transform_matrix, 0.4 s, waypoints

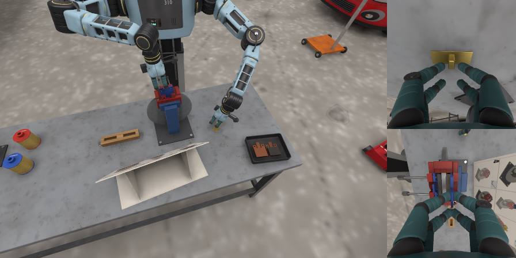R 453 -23 322, 0 8 -100, 98 17 2, 0, tips 19 -6 130, 19 8 130, -19 5 130, -19 -5 130. L 455 244 34, -18 -26 -95, 83 -56 0, 22, tips 19 19 131, 19 -19 131, -19 -19 131, -19 19 131. Base. Camera 1059 50 883, -55 6 -83, 10 99 1
right matrix: -0.175 0.985 0.002 0.453 0.982 0.174 0.076 -0.023 0.075 0.015 -0.997 0.322; gripper: 0.000; thumb: 0.019 -0.006 0.130; index: 0.019 0.008 0.130; middle: -0.019 0.005 0.130; ring: -0.019 -0.005 0.130
left matrix: 0.536 0.825 -0.177 0.455 0.783 -0.565 -0.259 0.244 -0.314 0.000 -0.949 0.034; gripper: 0.022; thumb: 0.019 0.019 0.131; index: 0.019 -0.019 0.131; middle: -0.019 -0.019 0.131; ring: -0.019 0.019 0.131
base: 0.000 0.000 0.000

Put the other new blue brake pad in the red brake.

right matrix: -0.176 0.984 0.015 0.451 0.984 0.176 0.020 -0.018 0.017 0.018 -1.000 0.313; thumb: 0.019 0.022 0.111; index: 0.019 -0.034 0.092; middle: -0.019 -0.034 0.094; ring: -0.019 0.034 0.094
left matrix: 0.531 0.830 -0.172 0.455 0.789 -0.558 -0.257 0.244 -0.309 0.001 -0.951 0.028
base: 0.000 0.001 -0.001
